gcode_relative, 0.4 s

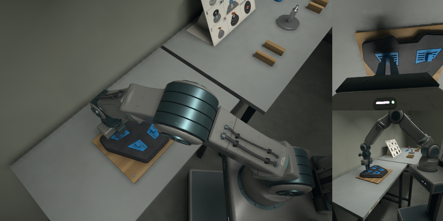R 570 -167 55, -1 0 -100, -63 -78 1, 11. Base. Camera 367 167 843, 3 -49 -87, -100 -5 -1

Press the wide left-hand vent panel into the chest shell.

G91 G1 X-0.5 Y-0.3 Z5.6 A0.0 B0.0 C0.0 S0.0
